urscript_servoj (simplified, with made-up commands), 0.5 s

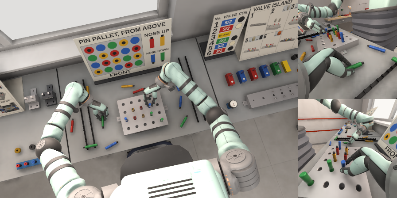R joints 38 19 -29 74 124 -110 11, 383 -42 60, -68 18 -71, 26 97 0, 3, tips 13 28 105, 13 49 106, 6 37 57. L joints 48 41 -58 64 148 -112 -27, 376 205 12, -59 11 -80, 15 99 2, 3, tips 13 -27 105, 14 -49 106, 5 -36 62. Torso joints 326. Base. Camera 145 22 1088, 25 -6 -97, -24 -97 0
right: servoj([0.6567, 0.3402, -0.5006, 1.2942, 2.1685, -1.9274, 0.1919])
right: rq_move(247)
right: set_thumb([0.013, 0.028, 0.105])
right: set_index([0.013, 0.049, 0.106])
right: set_middle([0.006, 0.037, 0.057])
left: servoj([0.8412, 0.7218, -1.0161, 1.1200, 2.5758, -1.9535, -0.4710])
left: rq_move(245)
left: set_thumb([0.013, -0.027, 0.105])
left: set_index([0.014, -0.049, 0.106])
left: set_middle([0.005, -0.036, 0.062])
set_torso([0.326])
set_base([0.000, 0.000, 0.0000])

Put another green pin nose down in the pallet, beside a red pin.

right: servoj([0.6880, 0.3568, -0.5033, 1.2990, 2.2016, -1.9375, 0.2202])
right: rq_move(228)
right: set_thumb([0.013, 0.023, 0.105])
right: set_index([0.013, 0.054, 0.106])
right: set_middle([0.006, 0.037, 0.056])
left: servoj([0.8393, 0.7202, -1.0169, 1.1197, 2.5686, -1.9499, -0.4722])
left: rq_move(255)
left: set_thumb([0.013, -0.034, 0.102])
left: set_index([0.015, -0.042, 0.103])
left: set_middle([0.005, -0.036, 0.058])
set_base([0.000, 0.000, -0.0001])
